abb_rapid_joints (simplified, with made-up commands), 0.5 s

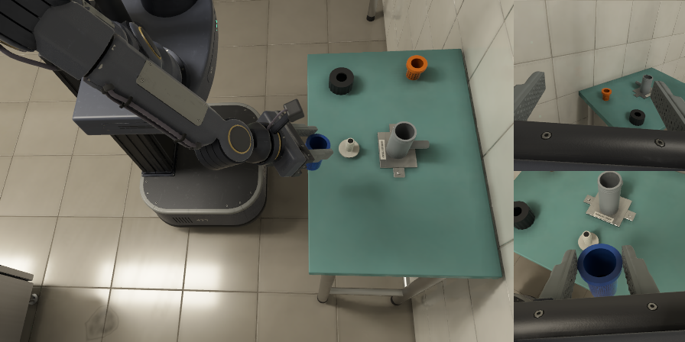R joints 59 8 21 122 54 33 62, 422 -342 1008, 64 35 -68, 49 -87 2, 45. L joints 48 -23 -8 143 75 79 42, 315 237 1181, 81 -58 -7, -58 -81 -4, 110. Torso joints 542. Base. Camera 399 -706 1721, -11 39 -91, 99 3 -11
T_ROB_R: MoveAbsJ [59.4,7.7,21.0,122.1,53.7,33.1,61.5], v10, fine, tool0;
T_ROB_R: g_MoveTo 45.4;
T_ROB_L: MoveAbsJ [47.9,-22.7,-8.0,143.0,75.0,78.9,42.4], v10, fine, tool0;
T_ROB_L: g_MoveTo 110.0;
Set_torso [541.9];
Set_base [0.0,0.0,0.0];

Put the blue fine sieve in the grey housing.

T_ROB_R: MoveAbsJ [53.3,26.6,34.6,111.7,67.4,16.3,54.0], v300, fine, tool0;
T_ROB_R: g_MoveTo 41.4;
Set_base [0.0,0.1,0.0];
